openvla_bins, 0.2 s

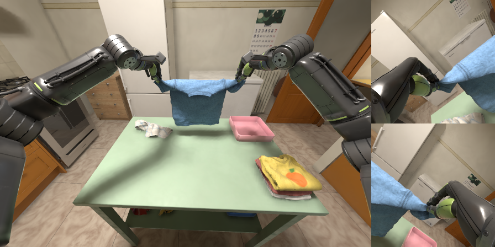R 234 -199 540, -6 41 91, -13 -91 40, 0, tips 17 40 125, 23 51 126, 8 52 126, -12 47 121, -28 49 109. L -123 -202 554, 9 43 90, -19 89 -41, 0, tips 16 -38 125, 22 -51 126, 7 -50 126, -13 -47 122, -28 -49 109. Base. Camera 1308, 0 -81 -58

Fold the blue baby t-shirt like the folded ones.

128 125 130 129 128 129 0 128 128 128 128 128 128 128 128 128 128 128 128 128 128 128 129 125 130 129 129 128 0 128 128 128 128 128 128 128 128 128 128 128 128 128 128 128 128 128 128
